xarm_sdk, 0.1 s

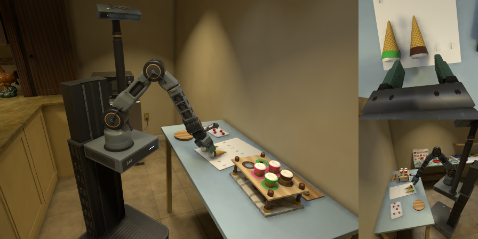R 453 299 947, 26 50 -83, 89 -45 0, 66. Base. Camera 862 -665 1522, -50 79 -37, 84 54 1
arm.set_servo_cartesian([452.7, 298.9, 946.8, 179.9, -34.4, 63.3])
arm.set_gripper_position(598)
base.move(0.0, 0.0, 0.0)

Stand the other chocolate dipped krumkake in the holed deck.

arm.set_servo_cartesian([457.8, 307.1, 927.9, 179.9, -34.4, 63.3])
base.move(-0.3, 0.0, 0.0)
